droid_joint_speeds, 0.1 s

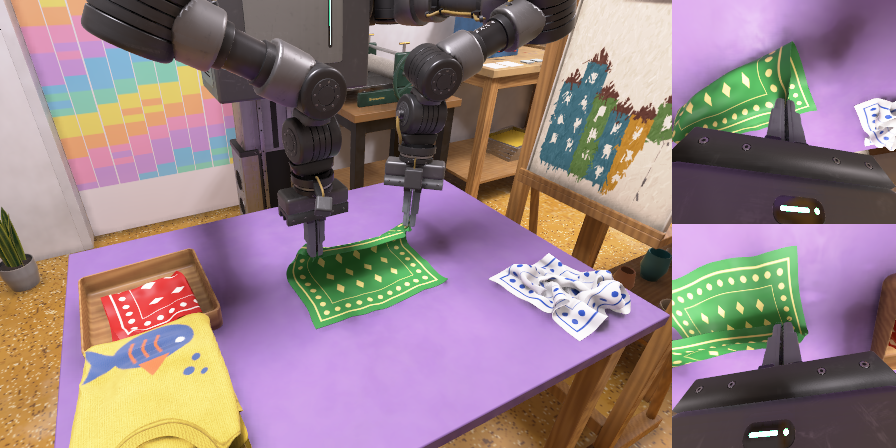R joints 96 12 -119 110 -62 -3 5, 444 -103 902, -1 0 -100, 1 -100 0, 2. L joints 93 18 -116 120 -62 -18 149, 432 111 900, 13 -10 -99, 63 77 0, 2. Torso joints 789. Base. Camera 1025 -343 1335, -77 37 -52, 44 90 0

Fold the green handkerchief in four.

[-0.13, -0.06, -0.07, -0.43, 0.09, 0.06, -0.33, 1.00, -0.13, 0.03, -0.04, -0.39, 0.15, 0.06, -0.41, 1.00, -0.003, 0.000, 0.000, 0.00]
